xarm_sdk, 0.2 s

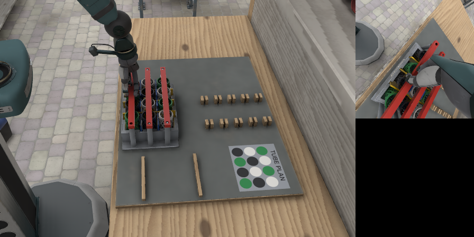R 454 -57 132, -2 -59 -81, 30 77 -57, 0, tips 34 53 117, 21 42 64, 5 48 120. Base. Camera 373 -868 843, 20 67 -71, 96 -26 2
arm.set_servo_cartesian([454.1, -57.3, 132.1, -144.8, 9.3, 165.1])
arm.set_gripper_position(0)
arm.move_thumb(33.9, 53.0, 117.4)
arm.move_index(20.9, 42.1, 63.8)
arm.move_middle(4.6, 47.8, 120.3)
base.move(0.0, 0.0, 0.0)

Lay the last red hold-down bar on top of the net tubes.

arm.set_servo_cartesian([454.2, -57.2, 127.0, -144.9, 9.3, 165.1])
arm.move_thumb(29.3, 51.1, 118.9)
arm.move_index(20.7, 41.5, 64.3)
arm.move_middle(4.7, 47.4, 120.0)
base.move(0.1, 0.0, 0.0)
